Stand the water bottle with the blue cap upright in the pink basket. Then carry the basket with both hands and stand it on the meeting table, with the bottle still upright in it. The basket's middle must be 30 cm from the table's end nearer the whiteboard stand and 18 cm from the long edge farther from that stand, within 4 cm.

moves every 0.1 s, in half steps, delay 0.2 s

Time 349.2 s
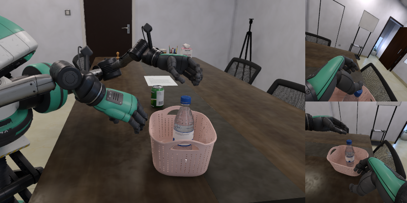C519 R483570399503583556600498497041t515519624i521575625m504575625r488576622l472578609e384551332 L529546425529550418404513475033t516476623i521429625m504426624r488424622l472422609e451561527

R526498541501500492500 L534494485536512513500t500502500e536466440
R526498543503500490500 L534496485536512513500
R524498543503500490500 L536502485536512513500
R524500541503500490500 L536516485536512513500
R524502543501500490500 L536538485536512513500
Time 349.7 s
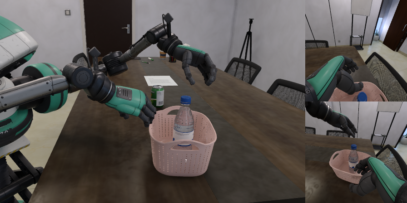C519 R490569408510582557599490497041t515519624i521575625m504575625r488576622l472578609e389551336 L537546422512576436401507489041t515481625i521425625m504425625r488424622l472422609e460552513

R526506543501500492500 L534570485534512513500
R526512543501502492500 L532594485534512513500
R526520539503502492500 L523604491528510510500
R521522535e515504522 L513596494521508507500
R514516524501500496500e513500518 L506566499
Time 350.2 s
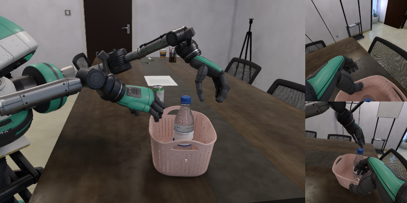C519 R497571419516580558598483497041t515519624i521575625m504575625r488576622l472578609e395551343 L545562419496592461400496501041t515481625i521425625m504425625r488424622l472422609e465547497

R508508515 L502534500504500501500
L498512500
hold
L500500500
hold
